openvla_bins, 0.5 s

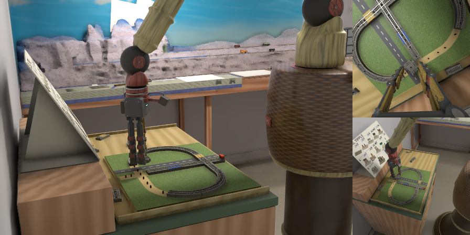R -106 109 1161, 3 97 26, -19 26 -95, 44. Base. Camera 468, -3 -97 -25

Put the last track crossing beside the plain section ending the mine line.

124 145 108 130 148 134 66 128 128 128
